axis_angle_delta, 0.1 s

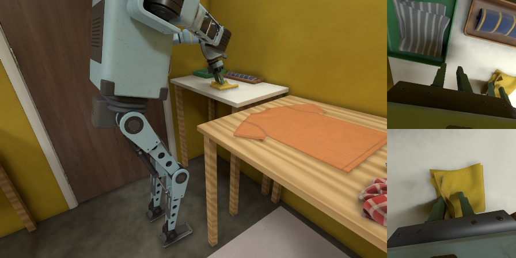R 501 65 823, 19 -30 -93, -7 -95 30, 34. L 589 271 898, 0 0 -100, -2 -100 0, 26. Base. Camera -293 -889 1127, 46 77 -44, 84 -54 -6

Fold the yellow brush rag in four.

right position: 0.1 0.4 -0.3; rotation: 0.95 0.30 -0.03 0.9; gripper: 3.4
left position: 0.0 0.0 -0.1
base: 0.0 0.0 0.0
